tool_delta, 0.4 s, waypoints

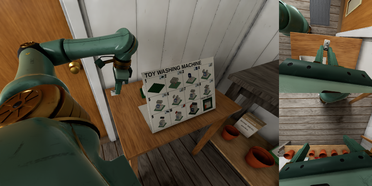R 400 331 -81, 0 100 0, -57 0 82, 110. L -100 342 401, -24 97 -7, -27 0 96, 14. Base. Head 55 42. Camera 1296, 0 67 74, 100 0 0

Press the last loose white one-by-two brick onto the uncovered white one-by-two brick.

R500500500500500500500 L476597511514500444486 B500500500
